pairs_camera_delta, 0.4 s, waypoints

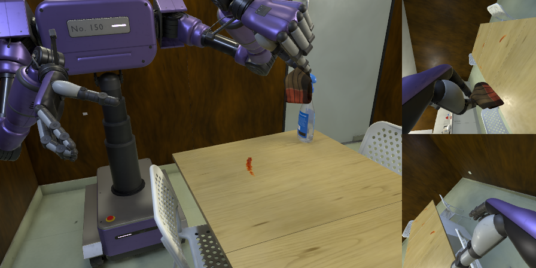R -320 -34 869, 89 43 -14, -42 69 -59, 168, tips 26 -19 216, 37 182 218, 7 183 219, -22 184 213, -49 181 180. L 312 -210 914, 69 62 37, -29 -22 93, 0, tips 27 -67 218, 30 -95 221, 11 -79 110, -18 -75 98, -39 -74 89. Camera 1272, -6 -92 -40

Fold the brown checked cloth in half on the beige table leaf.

R: position x=+1 y=+1 z=+0 rotation rx=+0.0 ry=+0.0 rz=+0.0 thumb thumb_x=+0 thumb_y=+0 thumb_z=+0 index index_x=+0 index_y=+0 index_z=+0 middle middle_x=+0 middle_y=+0 middle_z=+0 ring ring_x=+0 ring_y=+0 ring_z=+0 little little_x=+0 little_y=+0 little_z=+0 | L: position x=+1 y=+2 z=+0 rotation rx=+0.1 ry=-0.1 rz=+0.1 thumb thumb_x=+3 thumb_y=-37 thumb_z=-15 index index_x=+6 index_y=+40 index_z=-17 ring ring_x=+0 ring_y=+0 ring_z=+0 little little_x=+1 little_y=+0 little_z=+0
